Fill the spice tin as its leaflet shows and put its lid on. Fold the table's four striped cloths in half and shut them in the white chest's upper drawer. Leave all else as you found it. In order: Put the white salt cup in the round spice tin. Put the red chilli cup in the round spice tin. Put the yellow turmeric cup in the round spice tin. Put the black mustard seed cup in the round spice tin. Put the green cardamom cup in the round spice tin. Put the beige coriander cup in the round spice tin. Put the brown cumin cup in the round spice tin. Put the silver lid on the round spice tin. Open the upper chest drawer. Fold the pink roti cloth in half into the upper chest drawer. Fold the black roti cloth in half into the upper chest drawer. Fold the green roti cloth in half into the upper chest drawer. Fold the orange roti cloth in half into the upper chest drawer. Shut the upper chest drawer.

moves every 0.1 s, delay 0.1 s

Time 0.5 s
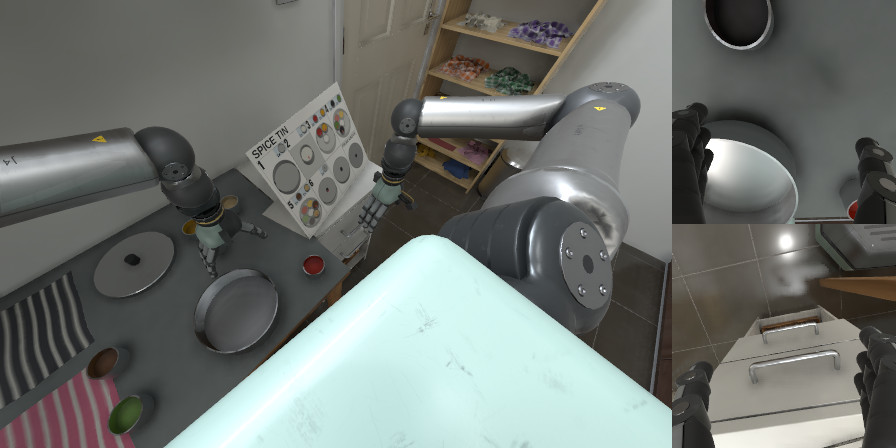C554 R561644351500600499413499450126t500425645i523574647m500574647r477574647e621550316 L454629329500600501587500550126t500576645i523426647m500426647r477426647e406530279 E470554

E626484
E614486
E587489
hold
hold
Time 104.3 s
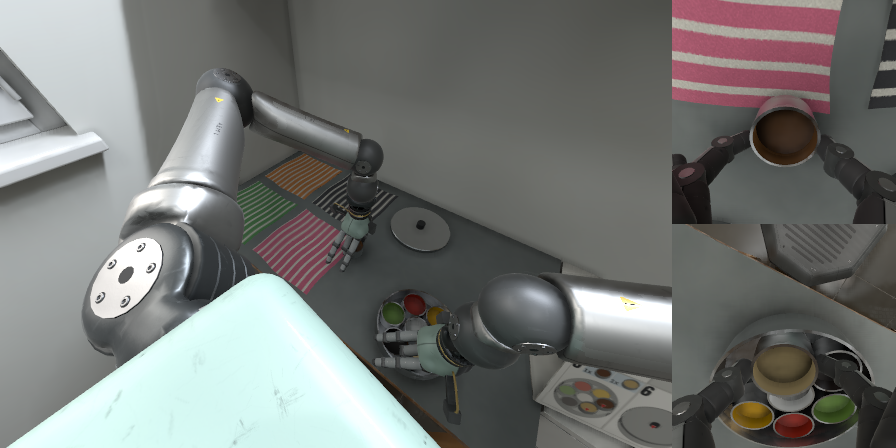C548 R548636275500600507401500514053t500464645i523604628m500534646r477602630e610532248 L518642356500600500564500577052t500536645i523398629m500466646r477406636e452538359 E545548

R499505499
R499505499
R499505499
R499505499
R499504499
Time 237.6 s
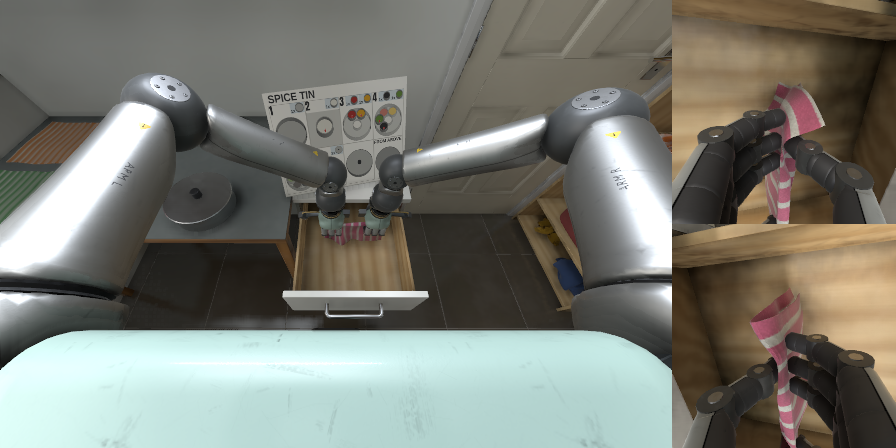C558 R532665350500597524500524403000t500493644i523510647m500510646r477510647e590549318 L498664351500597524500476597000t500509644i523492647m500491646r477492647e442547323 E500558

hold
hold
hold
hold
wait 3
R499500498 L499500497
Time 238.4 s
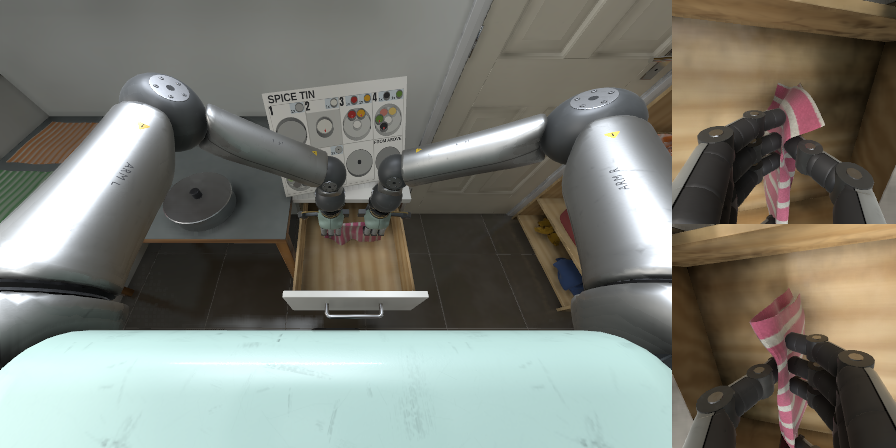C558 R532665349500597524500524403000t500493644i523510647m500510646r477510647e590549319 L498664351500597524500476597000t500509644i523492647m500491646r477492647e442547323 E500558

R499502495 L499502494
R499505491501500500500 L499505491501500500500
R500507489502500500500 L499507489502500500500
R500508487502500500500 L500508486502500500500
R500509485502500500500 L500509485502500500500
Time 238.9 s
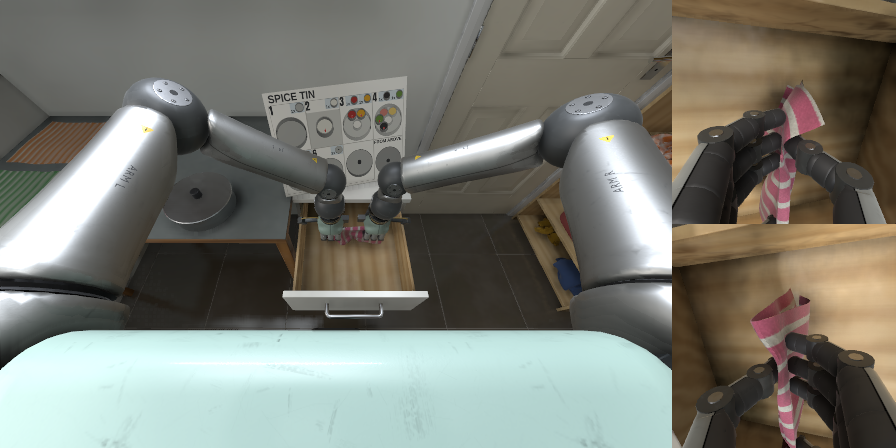C558 R532668345499597526500526403000t500493644i523510647m500510646r477510647e590551318 L498667347500597526500474597000t500509644i523492647m500491646r477492647e442549323 E500558

R500509485503500500500 L499509485502500500500
R499509486503500500500 L499509486503500500500e498513500
R499509486503500500500e502513498 L500509486503500500500e496518500
R500509486e506519496 L500509486503500500500e500516498
R501510486503500500500e505518496 L500509485503500500500e502512499
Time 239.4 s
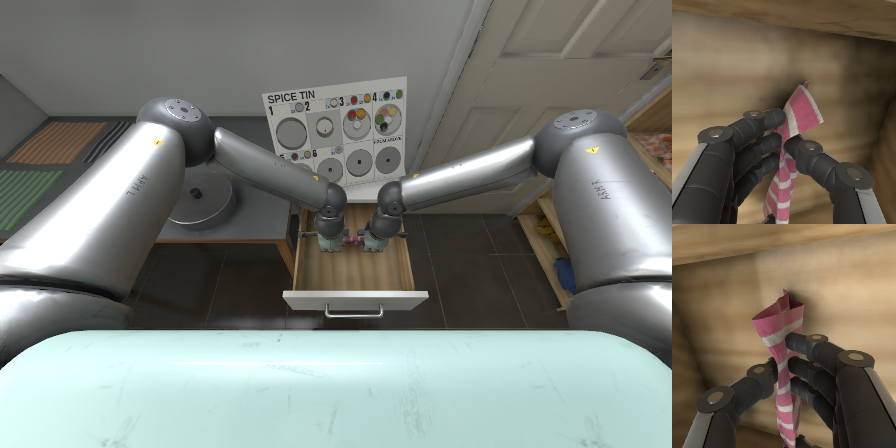C558 R532673338499595530500530405000t500493644i523510647m500510646r477510647e592558317 L498672340500595531500469595000t500509644i523492647m500491646r477492647e442556323 E500558

R500510486503500500500 L500510485503500500500
R499510485503500500500 L500510486
R499509486503500500500 L500510486502500500500
R500510485 L500510485503500500500
R500510486502500500500e503516495 L500509486e500516498
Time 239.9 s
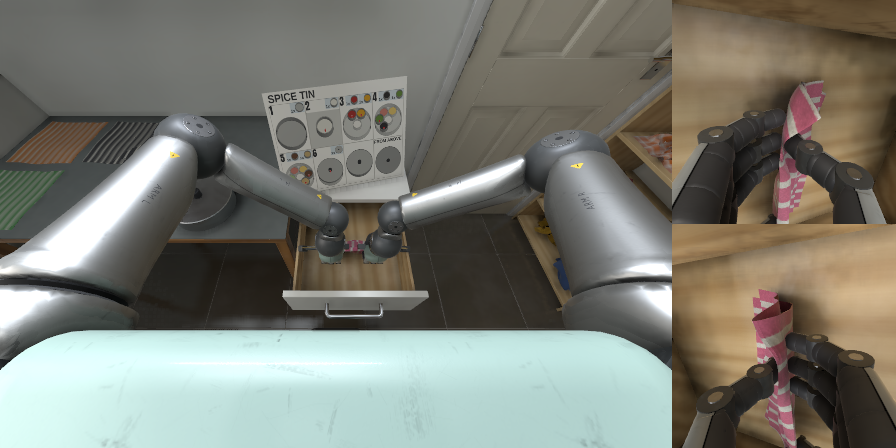C558 R532679330499594535500535406000t500493644i523510647m500510646r477510647e592564317 L498679332499593536500464593000t500509644i523492647m500491646r477492647e445561322 E500558

R500510486502500500500e507521492 L499510486502500500500e495521496
R500510487502500500500e505518494 L499510487502500500500e498519495
R500510487502500500500 L500510487502500500500
R500509489502500500500 L500508489502500500500
R500506491 L500506491
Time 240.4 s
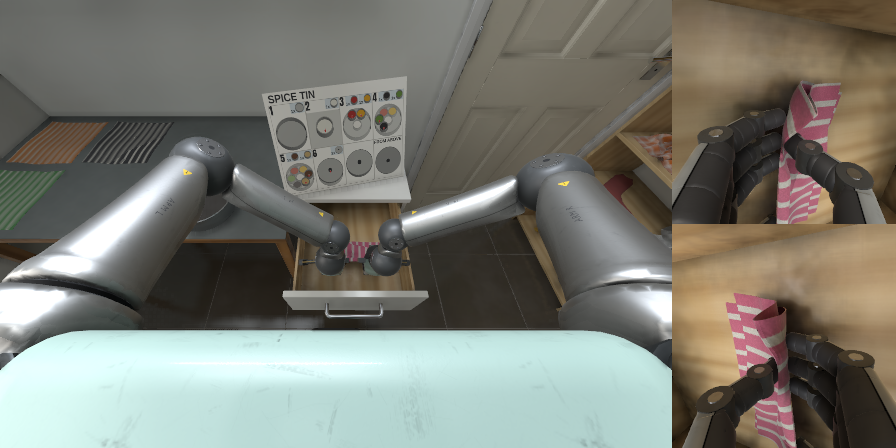C558 R532685324499592539500539408000t500493644i523510647m500510646r477510647e593573314 L498684325499592539500461592000t500509644i523492647m500491646r477492647e445570321 E500558

R500504494 L499504494
hold
hold
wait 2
Rt500492501i500502500m500503501r500503500 Lt500505501i500496500m500497501r500496500
R500499498t500487501i500506500m500507501r500506500 L500500498t500510501i500493500m500492501r500493500
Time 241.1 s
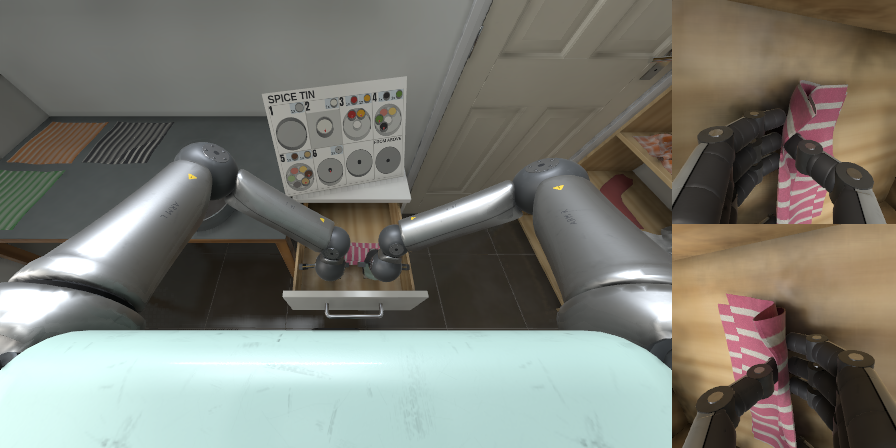C558 R532686323499592539500539408000t500492644i523510647m500510646r477510647e593574314 L498685325499592539500461592000t500509645i523492647m500491646r477491647e445572320 E500558

R500499497498500500500t500482500i500509500m500512501r500509500 L500500497498500500500t500515500i500490500m500487501r500490500
R499500495497500500500i500511500m500512500r500511500 L500499495497500500500t500513500i500488500m500487501r500489500
R499499495496500500500t500488500i500512500m500511500r500512500 L500499495496500500500t500512500i500488500m500489500r500488500
R499499494495500499500t500492500i500510500m500508500r500510500 L499499494496500500500t500509500i500489500m500491500r500489500
R500499494495500499500 L499499495496500500500
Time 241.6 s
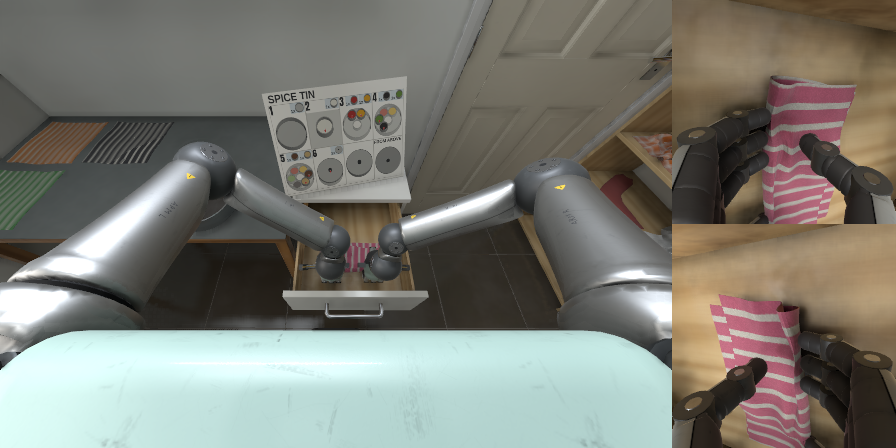C558 R532686320500595532500532405036t500472645i523526647m500526647r477526647e593573314 L498685322499594533500467594035t500527645i523475647m500474647r477475647e444571320 E500558

R499500494496500500500m500503500 L500499494495500500500
R500500495496500500500 L500499494495500499500
R500500494495500500500 L500499494495500499500
R500499494495500500500 L500500494495500500500
R500499494495500500500 L500500494495500500500
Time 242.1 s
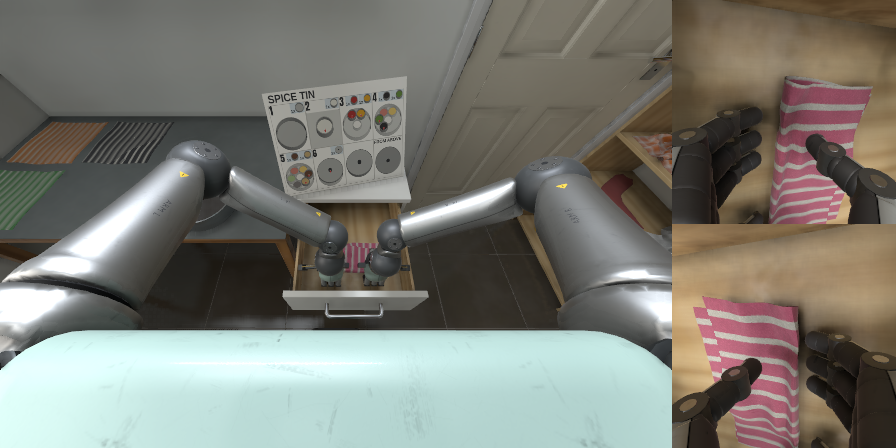C558 R532686317500597525500525403039t500471645i523528647m500528647r477528647e594573314 L498685319500597524500476597040t500529645i523472647m500472647r477472647e442571321 E500558

R499499494496500500500 L500499494496500500500
R499500495496500500500 L499499495496500500500
R499500495496500500500 L499500495496500500500
R500499495496500500500 L500500495496500500500
R500499496497500500500
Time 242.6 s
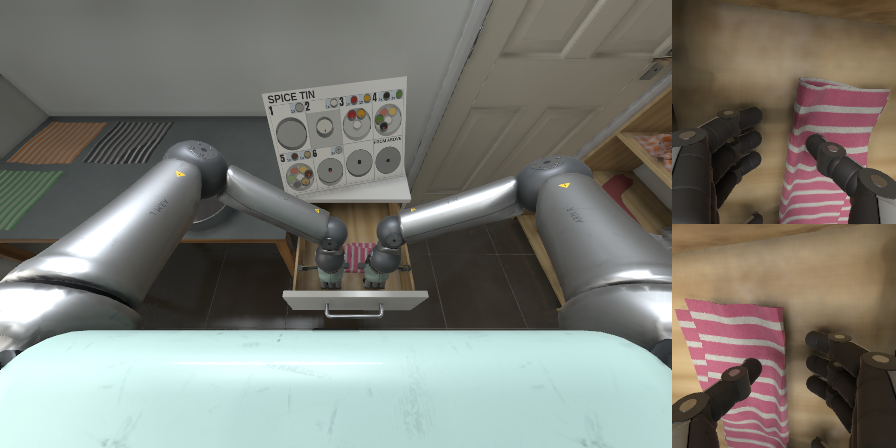C558 R532686315500599516500516401039t500471645i523528647m500528647r477528647e594573314 L498686316500599516500484599040t500529645i523472647m500472647r477472647e441571321 E500558

L499499498499500500500
hold
hold
hold
R499498499t500496500i500504500m500503500r500504500 L500498500t500503500i500497500m500497500r500497500
R499495500t500493500i500507500m500507500r500507500 L500495500t500507500i500493500m500494500r500494500
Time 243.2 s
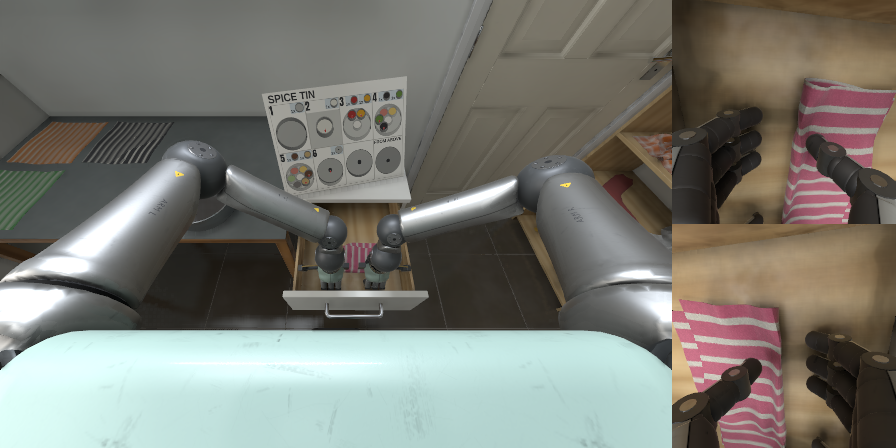C558 R532686314500599516500516401040t500470645i523528647m500528647r477528647e594572314 L498685316500599516500484599041t500530645i523472647m500472647r477472647e440571321 E500558

R499485502m500506500 L500486502
R500475504 L499476504499500500500
R500466506499500500500e503476505 L500466506e494475504
R499460506e503471505 L499460507e494469505
R499457507499500500500e503470503 L500457508499500500500
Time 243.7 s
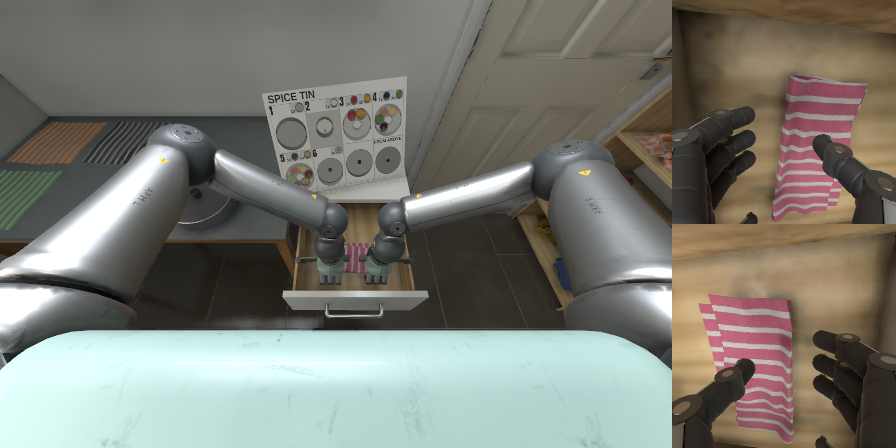C558 R532672317499599515500515401052t500464645i523534647m500534647r477534647e596562315 L498671319500599515500485599052t500536645i523466647m500466647r477466647e438560322 E500558

R499457508498500500500 L499457508
R499458510 L499458510498500500500r500499500
R499458511498500499500 L500459511
R499458511498500499500 L500458512498500500500
R499458511498500500500e504470497 L499459511498500501500
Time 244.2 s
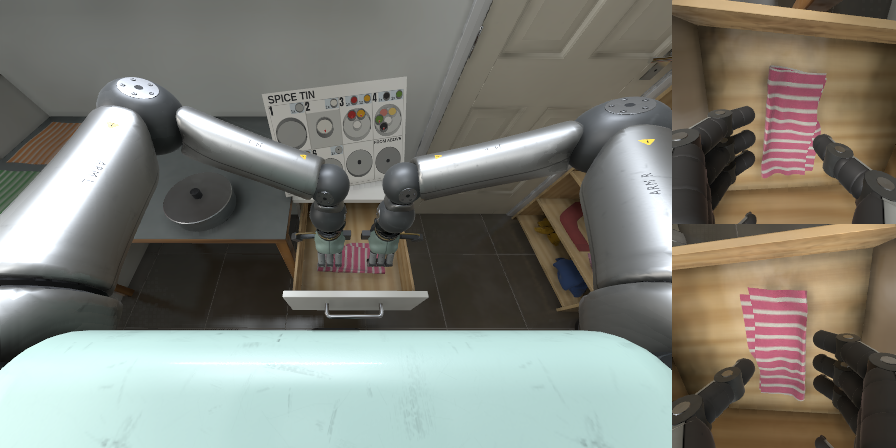C558 R532647323500599511500511401052t500464645i523534647m500534647r477534647e598547315 L498646325500599511500489599052t500536645i523466647m500466647r477466647e433545323 E500558

R498459512498500500500e499462497 L498459512498500501500e493469497
R495460514497500500500e494462498 L495460514497500500500e494462494
R488465516497500500500e488468500 L489466517497499500500e489466493
R482469519497500500500e479470502 L483470521497499500500
R478472522497500499500e475475504 L478473523497500500500
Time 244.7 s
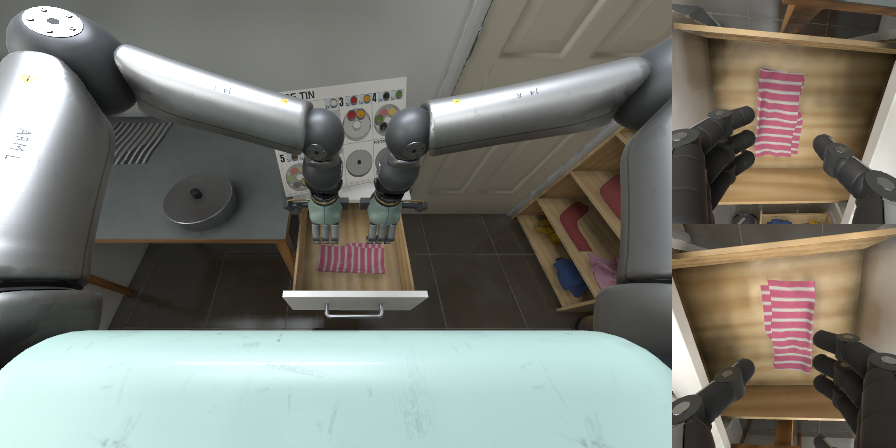C558 R528630331500600507500507400052t500464645i523534647m500534647r477534647e594528315 L494629333500600507499493600052t500536645i523466647m500466647r477466647e427528320 E500558

R475473524497499500500e473482505 L475473525497500500500e483475489
R475475523497499500500e472484504 L475475524497499500500e487475489
R476475522497499500500e469479502 L477475523497499500500e487482490
R479478519e472483501 L479479519
R483482516499500500500e478490501 L483482516498500500500
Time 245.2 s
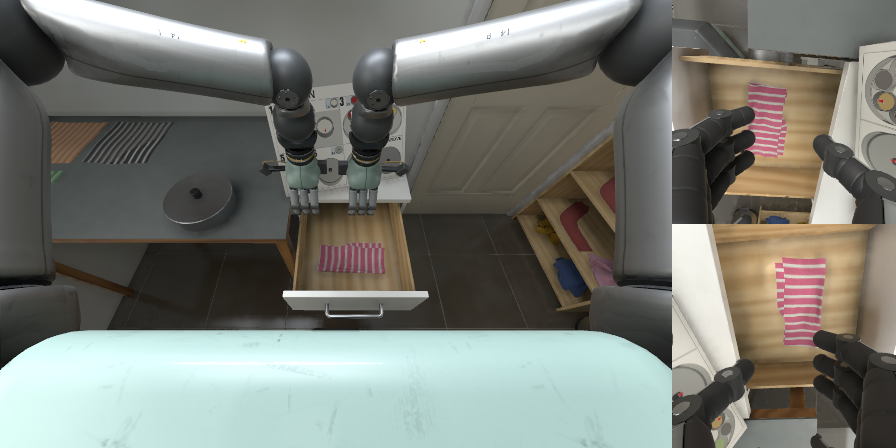C558 R514615345500600501502501400052t500464645i523534647m500534647r477534647e579517316 L480615347500600501499499600052t500536645i523466647m500466647r477466647e419518314 E500558

R490489509499500500500e486496501 L490489510
R497495504 L496495504
L499498500
hold
hold
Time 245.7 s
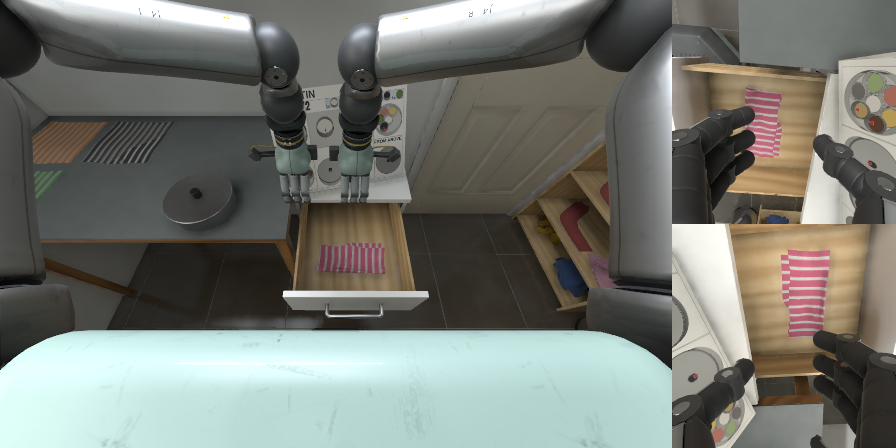C558 R512613347500600500502500400052t500464645i523534647m500534647r477534647e575516316 L478612349500600500499500600052t500536645i523466647m500466647r477466647e418516313 E500558

hold
hold
hold
R500499499 L502500499
hold
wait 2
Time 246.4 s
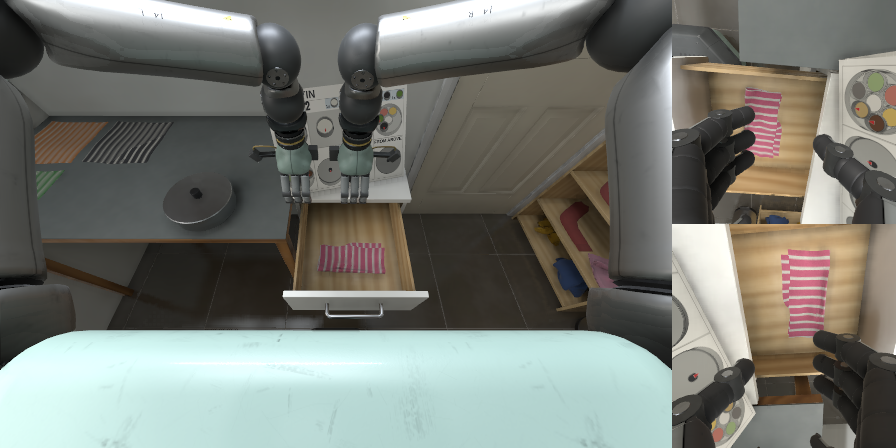C558 R512613347500600500502500400052t500464645i523534647m500534647r477534647e575516316 L479613349500600500499500600052t500536645i523466647m500466647r477466647e418516313 E500558

hold
B501504500
B502512500
B503521500
B504529501
B505536501
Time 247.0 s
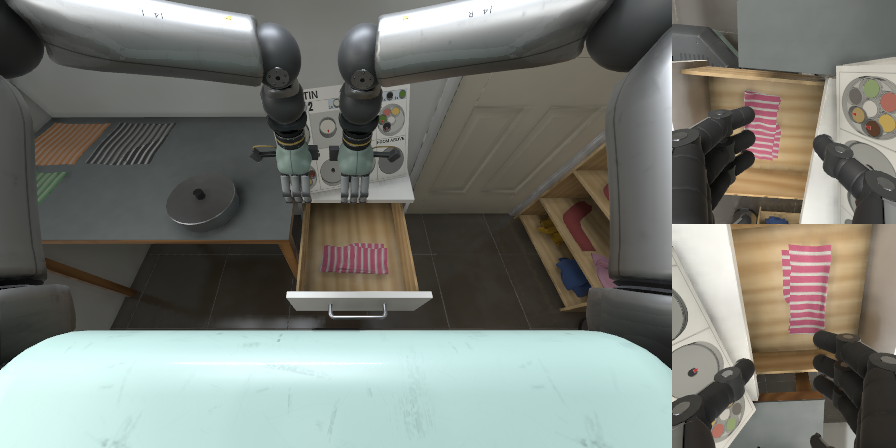C558 R512613347500600500502500400052t500464645i523534647m500534647r477534647e572516316 L478613349500600500499500600052t500536645i523466647m500466647r477466647e415516313 E500558

B506543501
B507549501
B507554501
B508559501
B509564501
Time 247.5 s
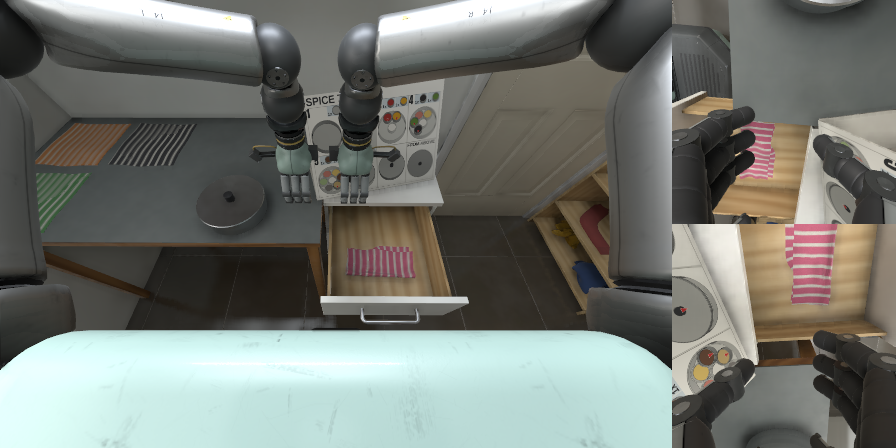C558 R512614347500600500502500400052t500464645i523534647m500534647r477534647e572516316 L478613349500600500499500600052t500536645i523466647m500466647r477466647e415516313 E500558

B510567501
B510569501
B510571501
B510570501
B510569501
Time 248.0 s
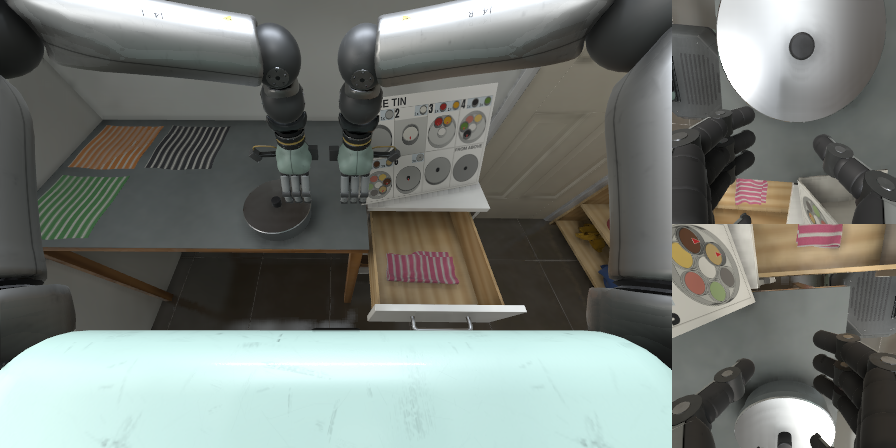C558 R512613347500600500502500400052t500464645i523534647m500534647r477534647e575516316 L478613349500600500499500600052t500536645i523466647m500466647r477466647e418516313 E500558

B509565501
B509564502
B509560501
B508556501
L501499499 B507550501
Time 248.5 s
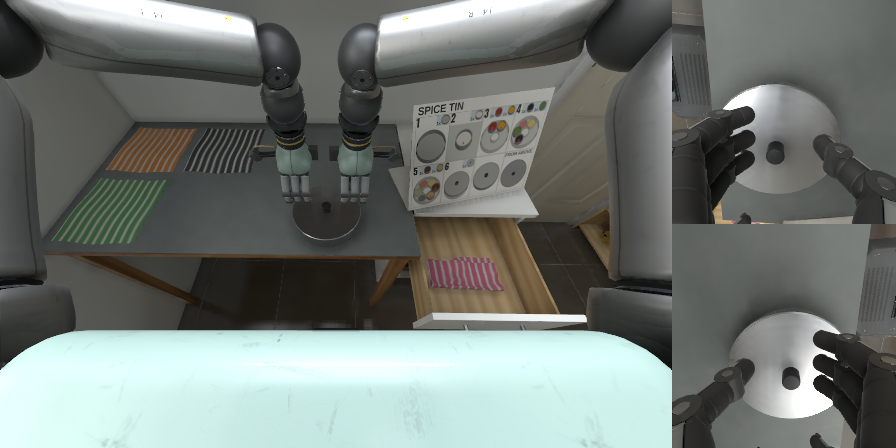C558 R512613347500600500502500400052t500464645i523534647m500534647r477534647e573516316 L479613349500600500499500600052t500536645i523466647m500466647r477466647e415516313 E500558

B506542501
B505536501
B504529500
B503521500
B502512500
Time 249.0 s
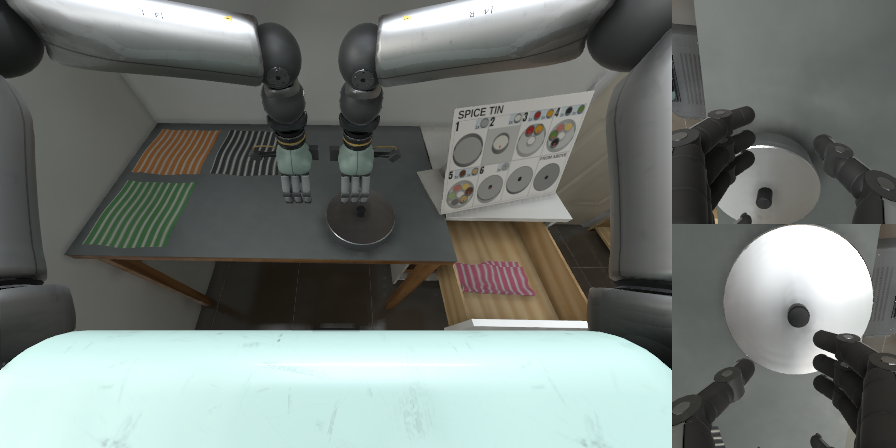C558 R513613347500600500502500400052t500464645i523534647m500534647r477534647e575516316 L479613349500600500499500600052t500536645i523466647m500466647r477466647e418516313 E500558

B501505500
B504506500
B510514500
R498500500 B517524499
B523533499
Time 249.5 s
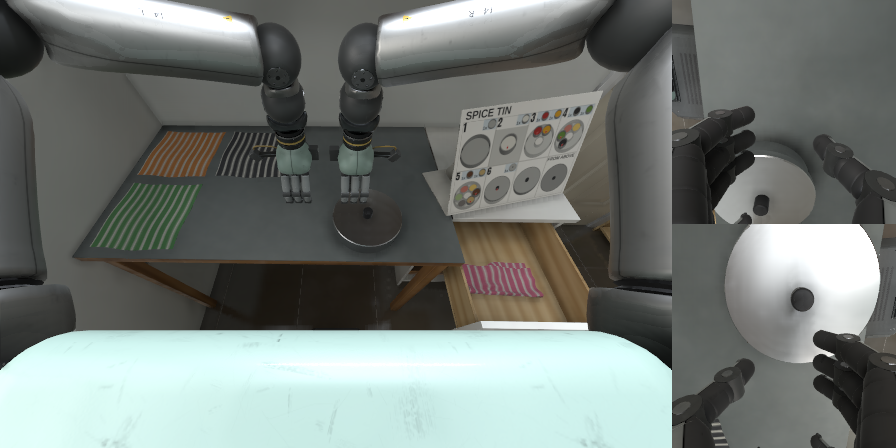C558 R512613347500600500502500400052t500464645i523534647m500534647r477534647e574516317 L478612349500600500499500600052t500536645i523466647m500466647r477466647e417516314 E500558

B529541499
B533547499
B536551499
B538553499
B539554499
